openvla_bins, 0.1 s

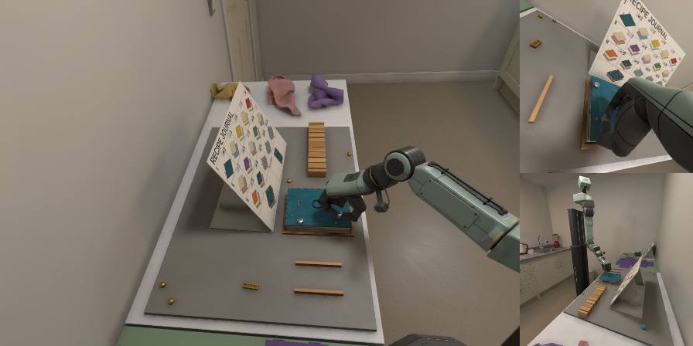R 220 118 963, 5 73 69, -85 -32 41, 5, tips 22 37 129, 24 71 130, 8 52 82, -13 50 74. Base. Camera 817, -8 -74 -67

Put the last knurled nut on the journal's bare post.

128 128 128 128 128 128 5 128 128 128 128 128 128 128 128 128 128 128 128 128 128 128
